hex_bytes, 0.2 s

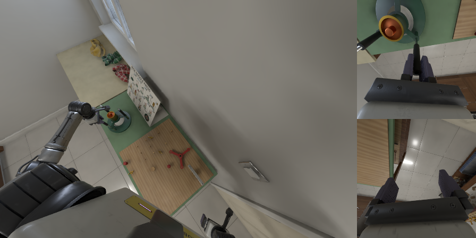R 172 757 -269, 0 100 0, 89 0 -46, 94. L -521 737 287, 0 100 -1, 28 -1 -96, 16. Base. Head 27 68. Camera 960, 0 93 38, 100 0 0

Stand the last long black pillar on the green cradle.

800800800800800800000800800986800800800E67800800800800800
